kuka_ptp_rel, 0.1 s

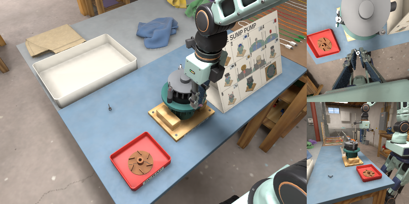R joints 7 6 2 127 0 46 -14, 380 -31 213, 1 0 -100, 15 -99 0, 12. Torso joints 397. Base. Camera 65 292 724, 57 -30 -76, -50 -87 -3

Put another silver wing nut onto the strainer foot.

PTP_REL {A1 1.15, A2 0.58, A3 -0.83, A4 -3.05, A5 0.15, A6 2.44, A7 -2.07}
GRIP(8.9)
